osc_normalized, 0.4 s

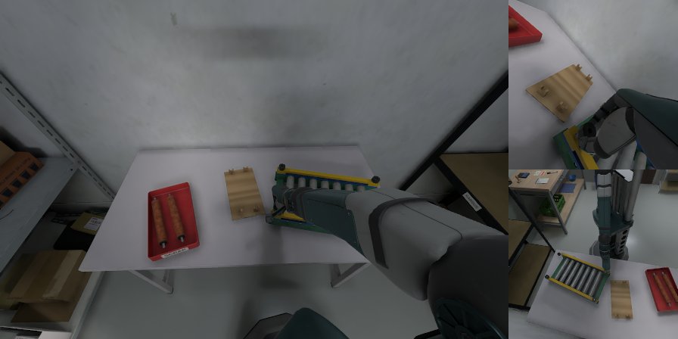R 297 444 124, 0 0 -100, 50 87 0, 13, tips 15 27 124, 16 64 125, 7 45 63. Base. Head 48 49. Camera -8 231 742, 44 49 -75, 74 -67 0

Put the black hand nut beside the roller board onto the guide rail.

[0.000, 0.002, -0.085, 0.000, 0.000, 0.000, 1.00, 0.000, 0.000, 0.000, 0.000, 0.000, 0.000, 0.000, 0.000, 0.000, 0.000, 0.000, 0.000, 0.000, 0.000]
